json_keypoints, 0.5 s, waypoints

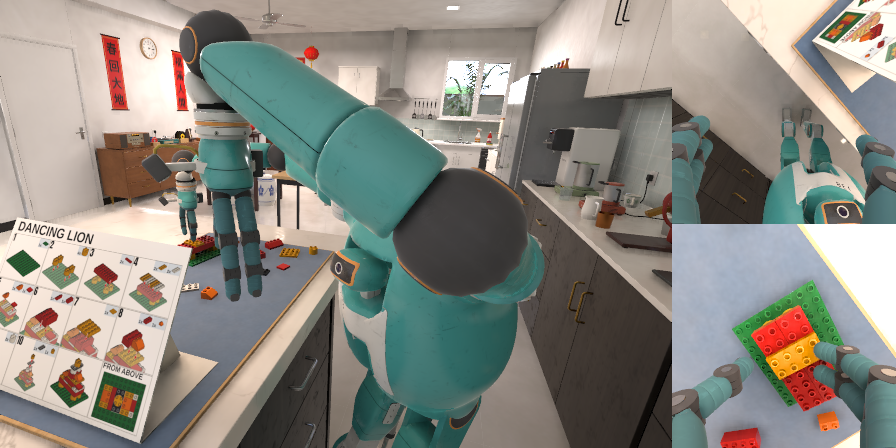R 414 -623 98, 1 -1 -100, 13 -99 1, 54, tips 0 -36 145, 12 35 147, -12 35 146. L 414 147 322, 0 0 -100, 0 -100 0, 126, tips 0 75 145, 12 -74 147, -12 -74 147. Base. Camera 481 560 502, -43 -85 -31, -90 44 4
{"right": {"points": [412.6, -621.6, 218.3, 409.2, -586.5, 97.8, 418.5, -659.7, 98.8], "thumb": [0.0, -36.2, 145.4], "index": [11.5, 34.6, 146.7], "middle": [-11.5, 34.6, 146.4]}, "left": {"points": [413.9, 146.3, 442.1, 414.4, 73.5, 322.0, 414.3, 219.6, 322.2], "thumb": [0.0, 75.1, 145.4], "index": [11.5, -74.0, 146.6], "middle": [-11.5, -74.0, 146.5]}, "base": [0.0, 0.0, 0.000]}

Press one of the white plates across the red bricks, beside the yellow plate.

{"right": {"points": [423.2, -599.9, 216.0, 439.8, -569.9, 95.3, 406.9, -635.9, 96.9], "thumb": [0.0, -36.2, 145.5], "index": [11.5, 34.5, 146.9], "middle": [-11.5, 34.5, 146.5]}, "left": {"points": [414.3, 146.3, 441.7, 414.7, 73.5, 321.5, 414.6, 219.6, 321.8]}, "base": [-0.2, 0.0, 0.000]}
